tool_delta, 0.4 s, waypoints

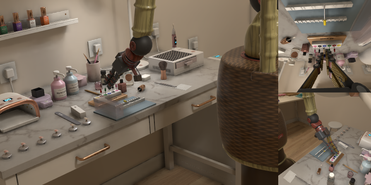R -162 595 1805, -50 67 54, -73 0 -68, 6. Camera 676, -3 34 94, 100 7 0

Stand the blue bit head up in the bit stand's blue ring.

R501502501500500500501
